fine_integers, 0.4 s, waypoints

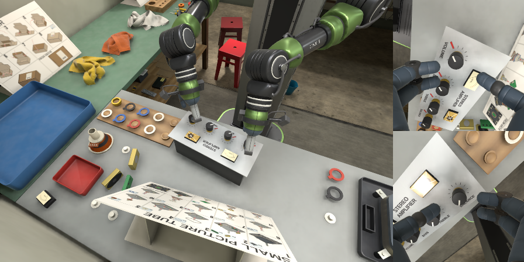R 461 -89 171, -4 -5 -100, -59 -81 6, 48, tips 0 -33 130, 12 32 131, -12 32 131. L 460 120 169, -5 -2 -100, 94 33 -6, 47, tips 0 33 130, 12 -32 131, -12 -32 131. Base. Camera 824 191 703, -47 -34 -81, -54 84 -4
46080,-8862,17089,29317,-9582,-309,4785,0,-3302,12983,1152,3193,13085,-1151,3192,13085,45963,12033,16910,-17998,-25380,740,4750,0,3273,12982,1151,-3187,13105,-1152,-3187,13105,0,0,0

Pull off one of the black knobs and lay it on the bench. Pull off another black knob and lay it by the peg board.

45706,-9094,17190,29418,-9617,-291,4818,0,-3313,12986,1152,3252,13057,-1151,3251,13057,45640,11824,17105,-18006,-25397,640,4753,0,3279,12975,1151,-3154,13067,-1152,-3154,13067,52,-13,-8
